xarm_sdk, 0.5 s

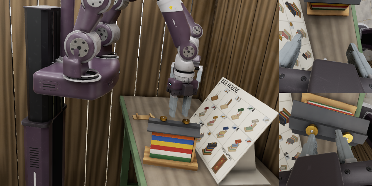R 406 -172 193, 0 1 -100, -91 -42 -1, 40. L 428 1 250, -7 -46 -88, -99 16 -1, 94. Base. Camera 321 -1108 555, -6 95 -31, 99 9 9
right.set_servo_cartesian([406.4, -172.3, 193.2, -179.5, 0.4, -65.2])
right.set_gripper_position(358)
left.set_servo_cartesian([427.7, 1.0, 250.0, -179.5, -27.9, -99.3])
left.set_gripper_position(847)
base.move(0.0, 0.0, 0.0)

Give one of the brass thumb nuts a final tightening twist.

right.set_servo_cartesian([387.4, -172.8, 192.7, -179.5, 0.4, -43.6])
left.set_servo_cartesian([427.7, 0.9, 249.9, -179.5, -27.8, -99.3])
left.set_gripper_position(850)
base.move(-0.1, 0.0, 0.0)
